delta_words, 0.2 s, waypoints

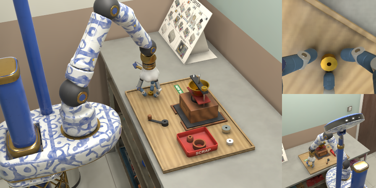R -18 1088 1581, 0 100 9, 96 -3 28, 40, tips 0 -28 147, 24 14 146, -24 14 147. Base. Camera 1115, -3 57 82, 100 6 0

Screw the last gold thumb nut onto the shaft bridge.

R right 0 close 6t500505500i496498500m505497500 B500500500
